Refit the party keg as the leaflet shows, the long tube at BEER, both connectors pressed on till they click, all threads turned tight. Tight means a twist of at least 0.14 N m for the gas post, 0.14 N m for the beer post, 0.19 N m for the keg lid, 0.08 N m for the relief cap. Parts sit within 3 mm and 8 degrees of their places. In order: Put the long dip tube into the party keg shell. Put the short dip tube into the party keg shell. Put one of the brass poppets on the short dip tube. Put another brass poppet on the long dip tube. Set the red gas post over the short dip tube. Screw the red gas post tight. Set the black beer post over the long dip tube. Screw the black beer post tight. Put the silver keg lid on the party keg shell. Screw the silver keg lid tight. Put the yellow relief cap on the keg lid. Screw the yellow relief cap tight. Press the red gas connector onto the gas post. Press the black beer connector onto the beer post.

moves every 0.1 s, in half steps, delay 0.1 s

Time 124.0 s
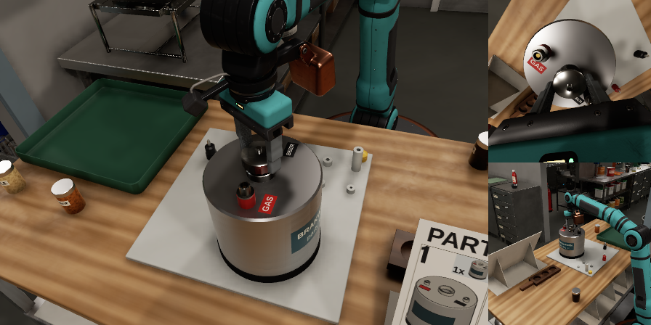C544 R498605359500600500439500579059

hold
hold
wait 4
R499504502
R499510502
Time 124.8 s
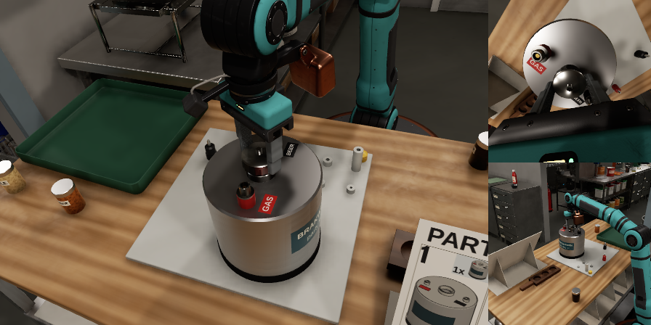C544 R498605359500600500439500579059

R499516502
R501516502
R501512502
R501508502
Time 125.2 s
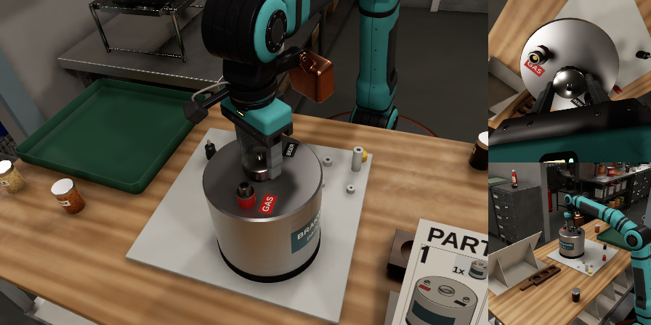C544 R498608359500600500439500579059

hold
hold
R499498502500528500500
R499498502500560500500
